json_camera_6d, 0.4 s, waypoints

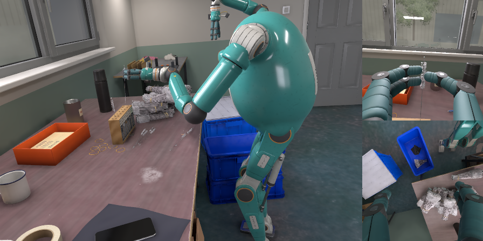R 219 -522 1726, 9 93 35, -32 36 -88, 126, tips 0 -75 146, 12 74 147, -12 74 147. L -276 -230 1336, -99 -7 8, 10 -36 93, 3, tips 0 11 129, 12 -9 130, -12 -9 130. Base. Camera 1273, -8 -93 -35
{"right": {"position": [0.219, -0.522, 1.726], "rotation": [0.942, 0.038, -0.333, -0.324, 0.358, -0.876], "gripper": 0.126, "thumb": [0.000, -0.075, 0.146], "index": [0.012, 0.074, 0.147], "middle": [-0.012, 0.074, 0.147]}, "left": {"position": [-0.276, -0.230, 1.336], "rotation": [0.039, -0.931, -0.363, 0.102, -0.358, 0.928], "gripper": 0.003, "thumb": [0.000, 0.011, 0.129], "index": [0.012, -0.009, 0.130], "middle": [-0.012, -0.009, 0.130]}, "base": [0.000, 0.000, 0.000]}

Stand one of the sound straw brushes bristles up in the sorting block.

{"right": {"position": [0.219, -0.522, 1.726], "rotation": [0.942, 0.039, -0.333, -0.324, 0.357, -0.876], "gripper": 0.126, "thumb": [0.000, -0.075, 0.146], "index": [0.012, 0.074, 0.147], "middle": [-0.012, 0.074, 0.147]}, "left": {"position": [-0.288, -0.223, 1.340], "rotation": [0.043, -0.932, -0.361, 0.103, -0.355, 0.929], "gripper": 0.000, "thumb": [0.000, 0.006, 0.126], "index": [0.012, -0.004, 0.128], "middle": [-0.012, -0.005, 0.128]}, "base": [0.000, 0.000, 0.000]}
